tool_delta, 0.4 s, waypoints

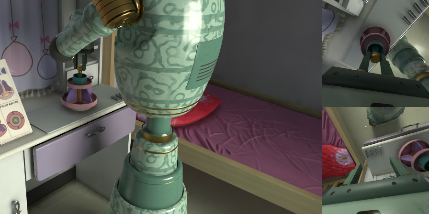R -111 540 1596, 1 100 1, -62 1 -79, 80. L -301 554 1487, 0 100 0, 98 0 -22, 28. Base. Camera 752, 5 43 90, 99 -11 0

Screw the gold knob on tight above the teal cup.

R500500500 L500499502501501604472
